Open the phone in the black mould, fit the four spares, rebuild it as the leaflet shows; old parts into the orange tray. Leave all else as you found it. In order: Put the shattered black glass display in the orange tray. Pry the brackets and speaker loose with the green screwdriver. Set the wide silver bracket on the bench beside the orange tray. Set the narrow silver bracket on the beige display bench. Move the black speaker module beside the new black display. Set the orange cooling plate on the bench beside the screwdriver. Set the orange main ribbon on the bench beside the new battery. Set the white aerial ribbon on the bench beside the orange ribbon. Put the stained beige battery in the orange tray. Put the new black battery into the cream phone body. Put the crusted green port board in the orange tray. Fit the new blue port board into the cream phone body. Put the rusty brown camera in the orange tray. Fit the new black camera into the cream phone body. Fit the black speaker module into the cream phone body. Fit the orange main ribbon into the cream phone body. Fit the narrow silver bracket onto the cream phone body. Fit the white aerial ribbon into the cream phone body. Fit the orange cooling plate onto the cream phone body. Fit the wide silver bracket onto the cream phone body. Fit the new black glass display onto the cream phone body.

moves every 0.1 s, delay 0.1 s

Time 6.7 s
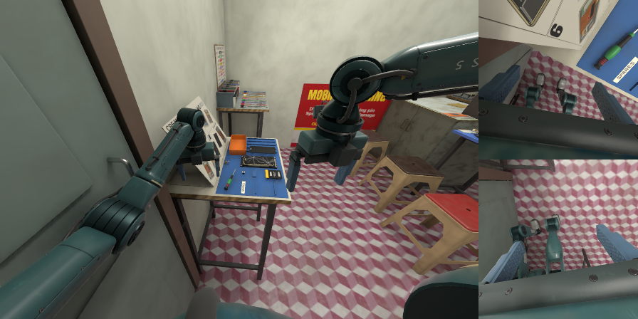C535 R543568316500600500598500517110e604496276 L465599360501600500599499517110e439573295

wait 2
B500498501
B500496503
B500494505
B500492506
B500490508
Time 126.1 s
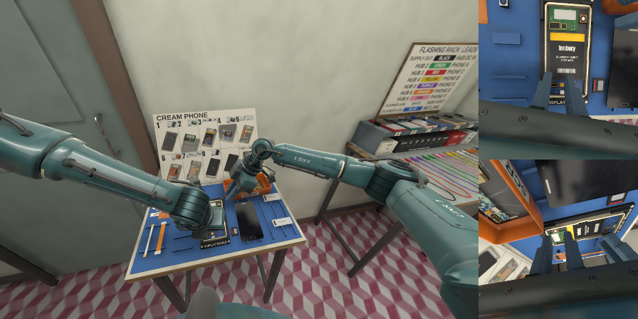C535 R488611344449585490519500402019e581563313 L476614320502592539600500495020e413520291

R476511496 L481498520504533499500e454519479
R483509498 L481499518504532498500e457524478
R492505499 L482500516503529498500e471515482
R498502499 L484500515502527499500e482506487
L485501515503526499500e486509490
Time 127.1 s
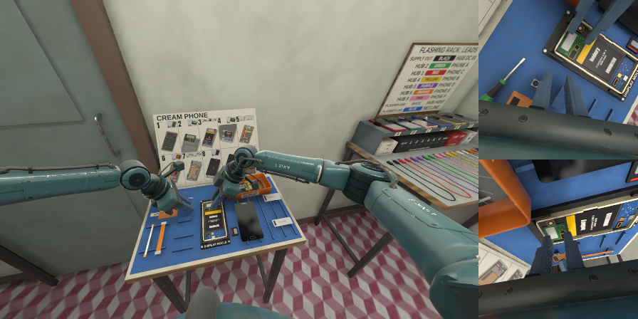C535 R477616343449585490519500402019e572566315 L458614338545587522546499411020e385540275

L491501510502519498500
L494501506502512499500
L498500503501505499500
hold
hold
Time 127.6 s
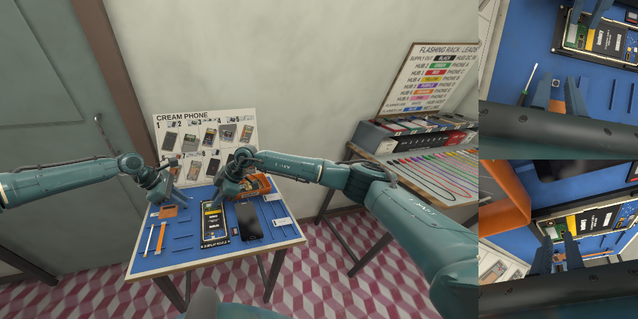C535 R477616343449585490519500402019e572566315 L453614343553584510519500402020e386547276

hold
hold
R501504500 L500505500
R502507499 L500509500501500501500
R501508500 L501509500
R500506501 L501505500
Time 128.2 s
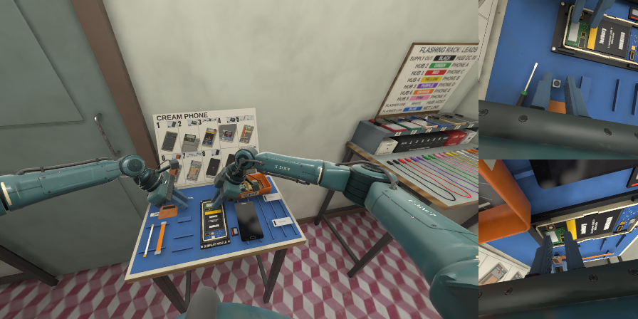C535 R477618342449585490519500402019e572567315 L453616343552585511519501402020e386548276

R499503502 L500504500
R499501503 L499504500
R500500502
R501500501 L500501500
R503501501
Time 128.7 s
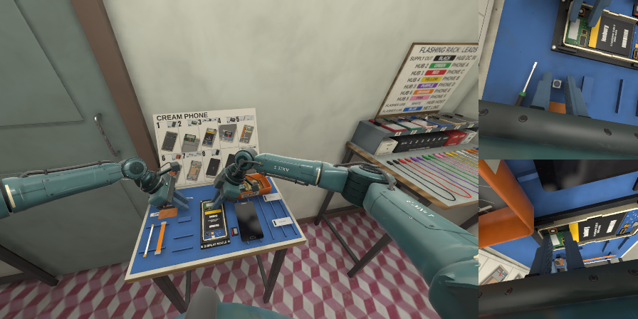C535 R477619343449585490519500402019e572568315 L453618343552585511519501402020e386549276

R505501501
R506502501
R505502501
R503502501500499500500
hold
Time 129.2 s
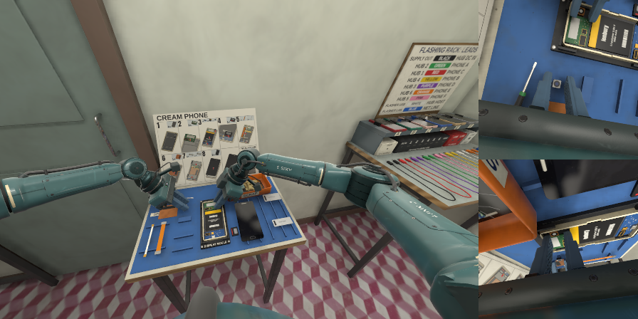C535 R479620344448585490520500402019e573568314 L453618343552585511519501402020e386549277

hold
hold
R501502501500500500491 L500500500500500500489
R500502501
hold
R499501499500500499500 L500499500
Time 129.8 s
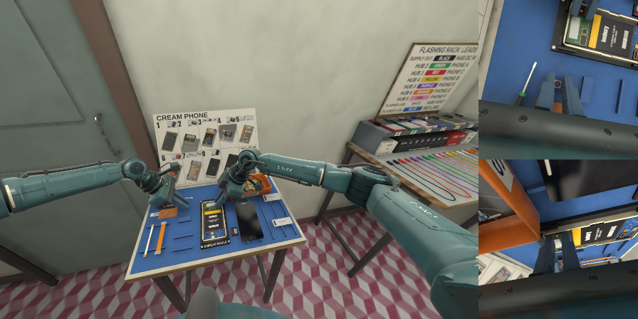C535 R479620344448585490520501402012e574568314 L453618343552585511519501402011e386549276

R499500499 L500496500
R499498499 L500493500
R499496499 L500492500
R499494499 L500492500
R500491500 L500494501
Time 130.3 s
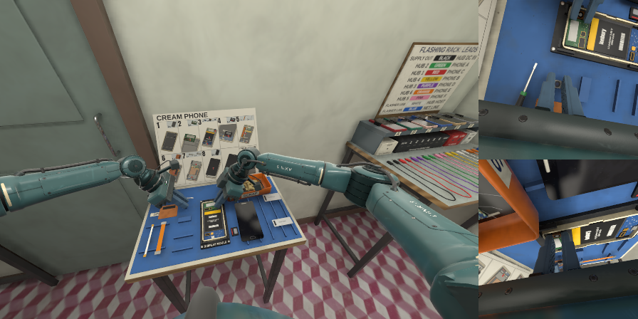C535 R479619344449585490520500402012e573567314 L453616343552585511519501402011e386548276

R501490501 L500498501
R500493501
hold
hold
hold
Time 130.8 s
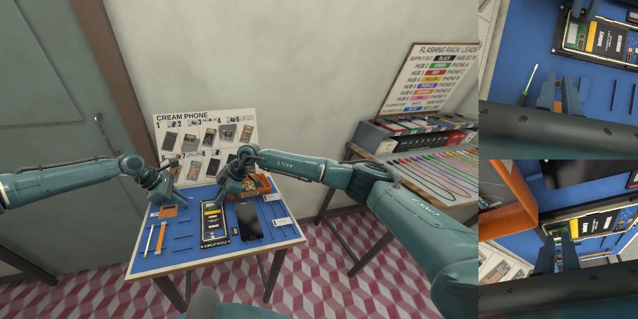C535 R479616344449585490520500402012e573566315 L453614343552585511519501402011e386548276

R505496504 L507499500e504496505
R510492509500499500500 L515498501
R517489515500498500500 L523497501
R521488520500497501500 L529496502
R524491522500497500500 L537497502
R525495522500497500500 L541499503e523495519
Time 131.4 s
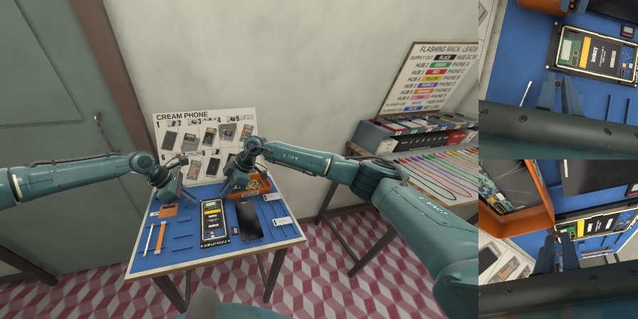C535 R485611350448585489523501403012e576564315 L462612344552585511519501402011e390546280

R521499518500497500500 L539502502
R514501513 L533503502
R507502506 L523505501
L515505501
R500500500 L508503500
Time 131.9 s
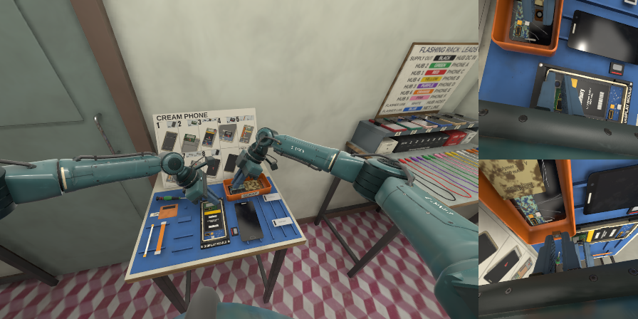C535 R495610358449585486526500404012e577563314 L481614345552585511519501402011e401546288

hold
hold
R499507500 L500503500501500492500
R499515500 L500505500503500486500
R499518500 L498506500502500490500
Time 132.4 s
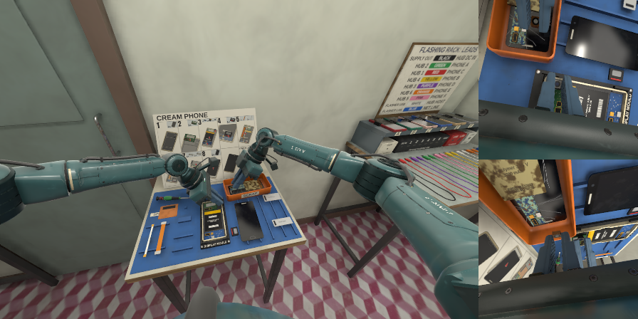C535 R495611358449585487526501403012e577563314 L483615345556582511519501402011e401549288

R499515500 L499504500501500496500
R500513500 L500503500
R500510500 L500503500
L500502501
L499502502
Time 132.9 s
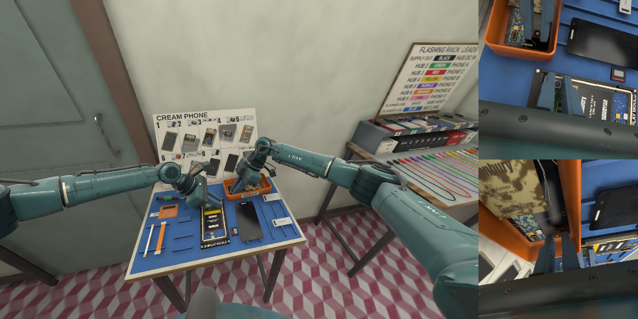C535 R494619358449585487526500403012e576567314 L483617345563576513519501402011e398554286

L499502503e502496502
Le502497502
L499500501
L498500500
L497500499
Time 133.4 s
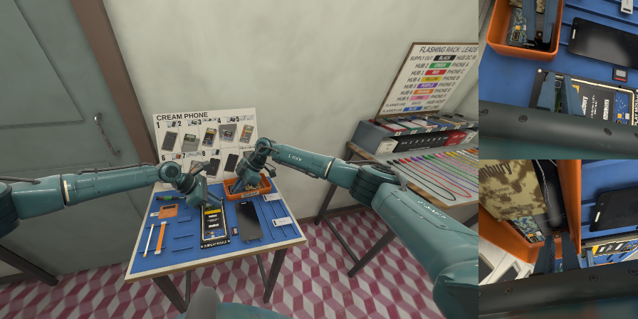C535 R494619358449585487526500403012e576567314 L483617345563576513519501402011e398553286

L497501498500500502500
L498501498498500508500
L499502499497500513500
L499502500498500510500
L499501500
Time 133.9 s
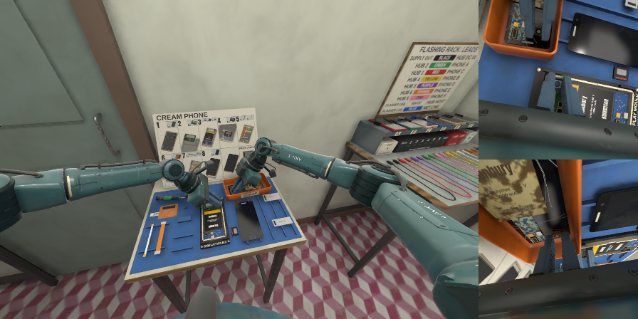C535 R494619358449585487526500403012e576567314 L483618345556582511519501402011e401549288

hold
hold
L500500500500500500500
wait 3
R500500500500500500507 L500500500500500500505
hold
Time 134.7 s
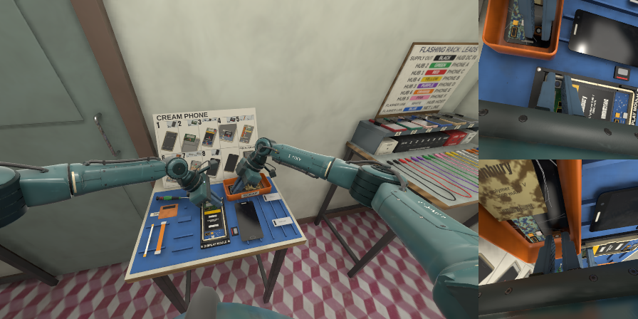C535 R494619358449585487526500403012e576567314 L483618345553584511519501402011e402548289

L499501500500500501500
hold
hold
hold
hold
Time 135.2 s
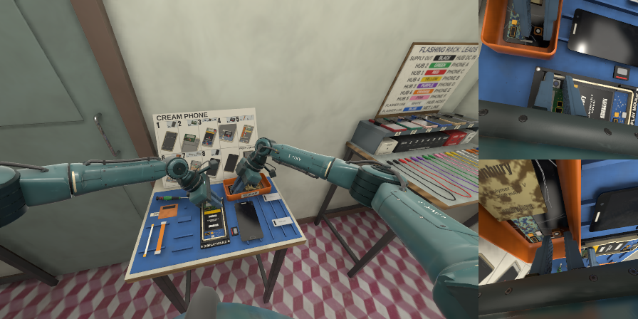C535 R494619358449585487526501403019e576567314 L483618345553584511519501402016e402548289

R500497500
R500492500
R500485500 L499499501
R501480499 L499497500
R508483489501500495500 L499494499
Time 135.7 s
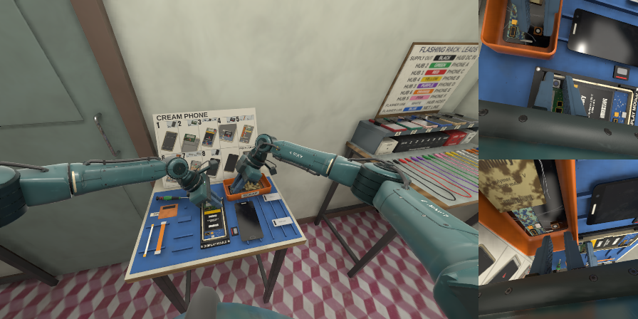C535 R495615358449585487526501403019e577565314 L483618345553584510519500402016e402548289

R516489476503501489500 L500491498
R522494468504502485500
R525498464504502483500 L501497499
R526500463504502482500
R526500462504502482500 L500500500
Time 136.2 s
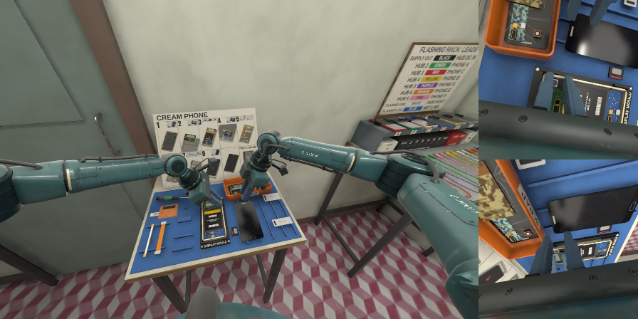C535 R505610343470595494524501403019e586558312 L483615344552585511519501402016e402546289

R525501464504502483500
R522502467503502484500
R518501474502501487500
R513501481501501491500
R507501490500501495500
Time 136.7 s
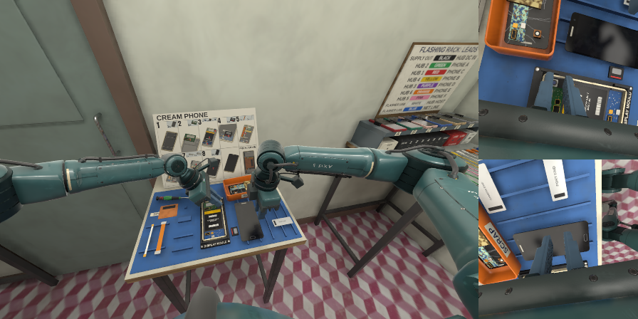C535 R516610326497600501521501402019e591553310 L483615344552584511519501402016e402546289

R502500496500500498500
R500500499
hold
R499500500500500500518 L500500500500500500540
R494502499 L495498497500500500540
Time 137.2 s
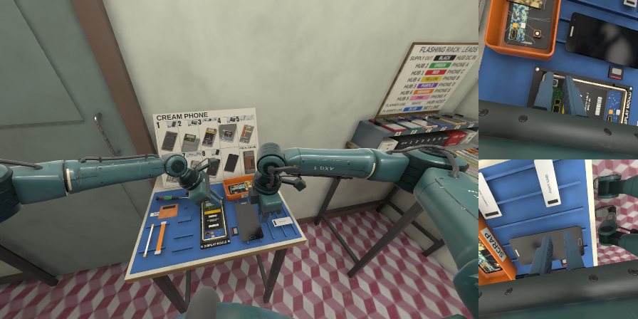C535 R517610324500600501520501402019e591553310 L483615344552584511519501402016e402546289

R487504498 L488496492500500500540
R477507495 L479494485500500501540
R470510494 L470495478499500501540e473491480
R466511493 L463496474499500501540e469490474
R466511493 L460496472500500501540
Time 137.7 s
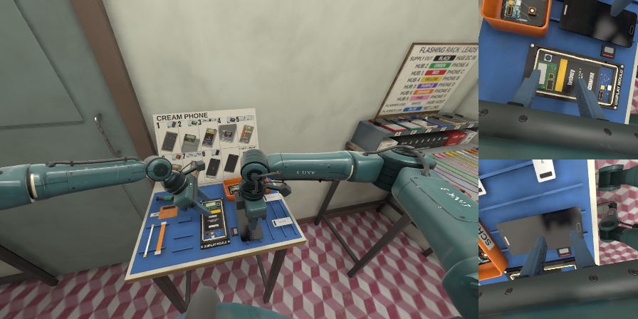C535 R506615322500600501520501402037e583555314 L472613336551585510519501402057e393544283

R473510495 L459499470500500501540
R482508497 L459501470499500501539
R491506498 L462504472e476499466
L465505475
L472504480500500501500
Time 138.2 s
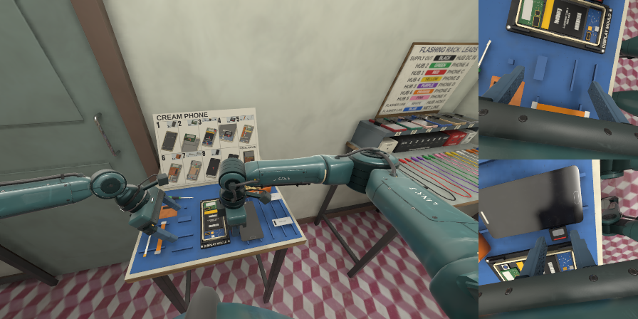C535 R496618320500600501520501402037e570558317 L450613321550586510519501402102e376542264

L480503485
L489502492
R500500500 L496501497
hold
hold
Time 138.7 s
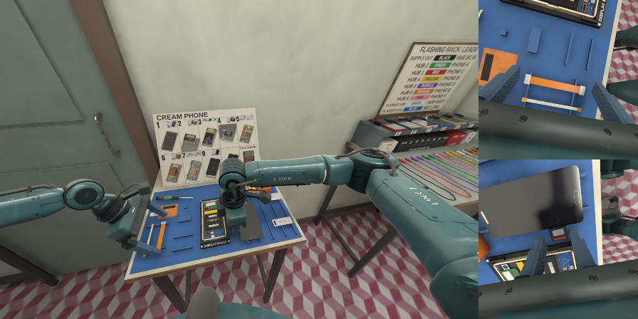C535 R495618320500600501520501402037e570558317 L442614316549586510519501402110e371543254

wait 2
R500505500499499500500 L500505500500501500500
R501509500 L500509500
R501509500 L500509500499501500500
R500506500 L500506500
R500504500 L500504500
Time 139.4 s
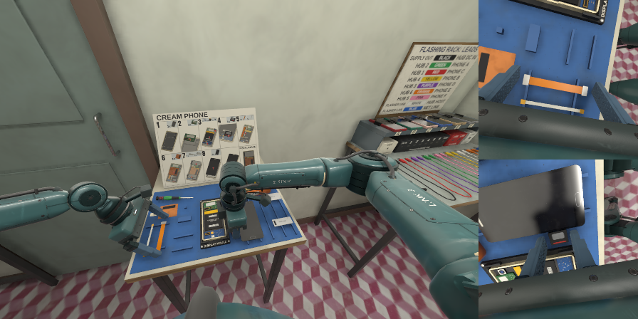C535 R496621320500600500521500402037e571560317 L442617316549586509518500402110e371544255

R500504499 L500504500
hold
R500501500
hold
hold
R500500500500500500489 L500500500500500500490
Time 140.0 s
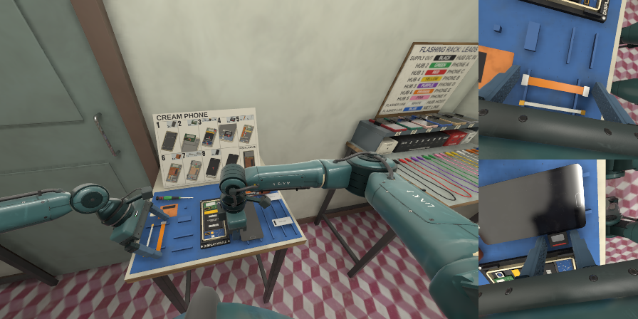C535 R496623320500600500521500402037e570561317 L442618316549587509518500402110e371545256

hold
hold
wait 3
R500499500
R500496500 L500496500
R500493500 L500493500
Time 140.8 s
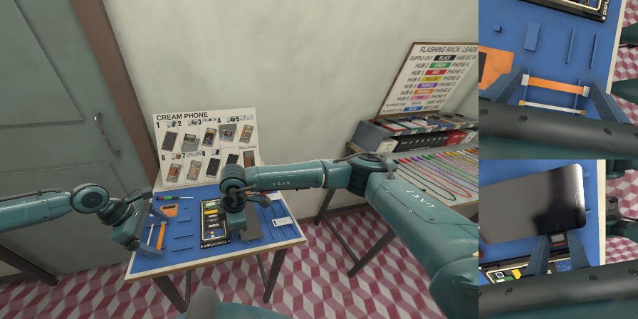C535 R496623320500600500521500402028e570560317 L442618316549587509518500402102e371545256

R500492500 L500491500
R500492500 L500492500
R500495500 L500495500
R500498500
hold
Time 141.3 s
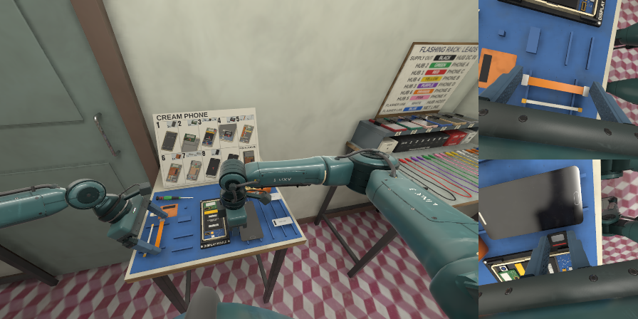C535 R496619320500600500521500402028e571559317 L442615316549587509518500402102e371543255

hold
R499496500500497500500
R498493500500492500500
R495494499500484500500e496493502
R494497498500477500500e495494502
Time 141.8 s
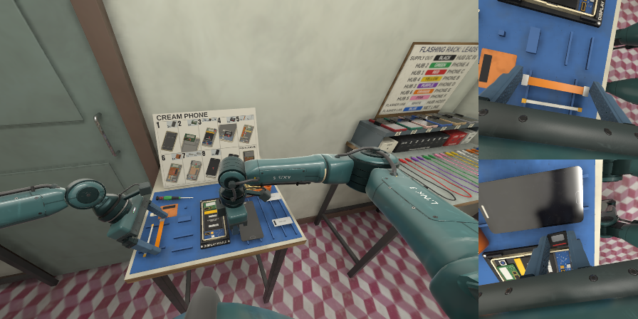C535 R495617320500600500529500404028e570558317 L442615316549587509518500402102e371543255

R493498499500472500500e493495502
R492499499500468500500e492496502
R491500498499467500500
R491500497499467500500
R492500498500467500500
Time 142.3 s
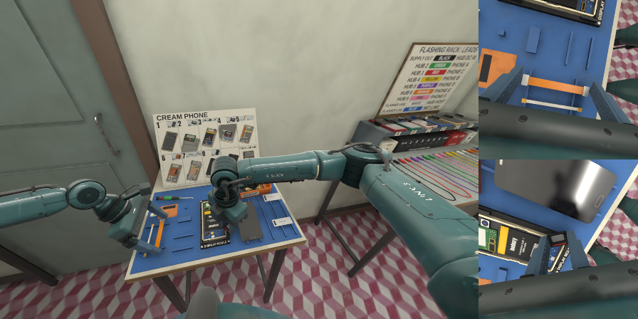C535 R491617319500600499576500435028e566556318 L442615316549587509518500402102e371544255

R492500498500467501500
R492500499500467501500
R492501499500468500500
R492501498500470500500
R493501498500473500500
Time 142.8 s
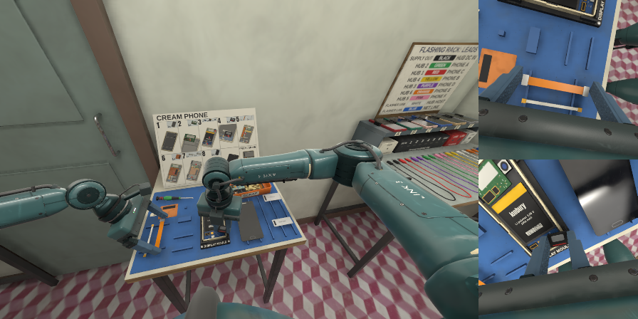C535 R486617318500600499600500491028e562555319 L442615316549587509518500402102e371544255

R494501499500479500500
R496501499500485500500
R498500499500492501500
hold
R500500500500500500500
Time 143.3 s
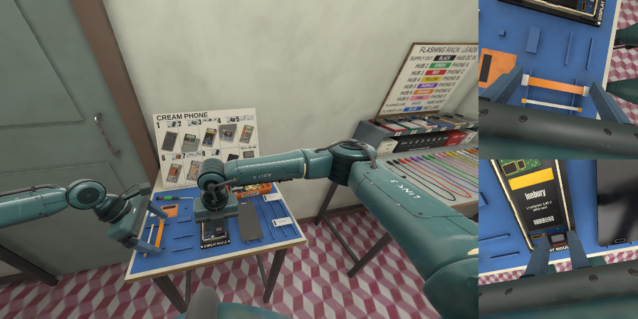C535 R484617318499600500598501520028e559554319 L442615316549587509518500402102e371544255

hold
hold
R500503500
R500505500501500499500
R500505500
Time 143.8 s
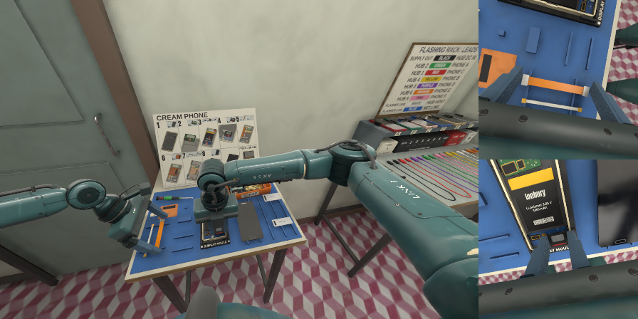C535 R484618318500600500598500520028e559554319 L442615316549587509518500402102e371544255

R500504500
R500503500
R500503500
hold
hold
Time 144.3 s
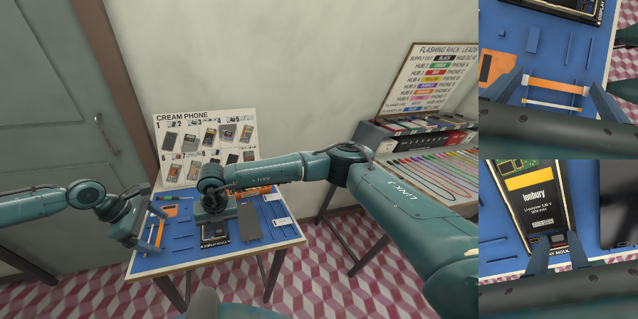C535 R484620318501600500598499520028e558555319 L442615316549587509518500402102e371544255

R500501500500500500507
hold
hold
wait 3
R501500501
R501499501
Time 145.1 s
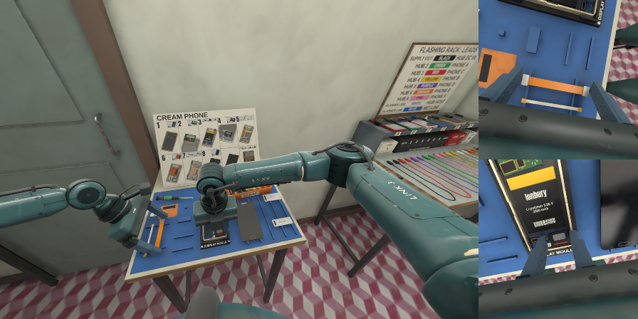C535 R484620318500600501598499520034e558555319 L442615316549587509518500402102e371544255

R501497500
R500495500
R500496500
R500498500
R500499500
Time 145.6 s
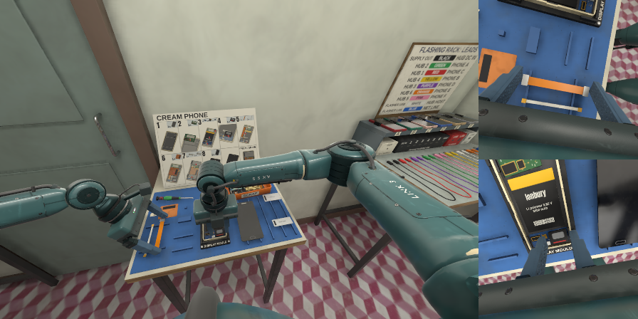C535 R484618318501600500598499520035e558554319 L442615316549587509518500402102e371544255

hold
hold
R500500500500500500474
hold
hold
hold
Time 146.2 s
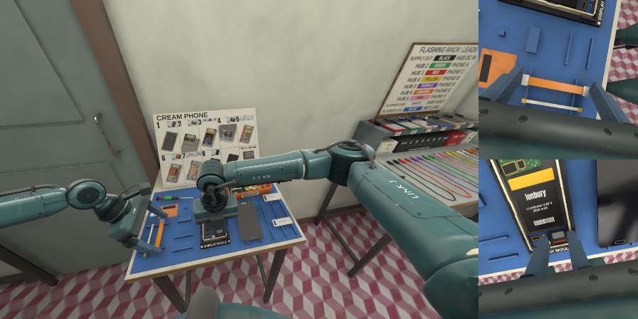C535 R484618318501600500598499520023e558554319 L442615316549587509518500402102e371544255

hold
hold
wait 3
R500503500500500501500
R500506500
R501507500
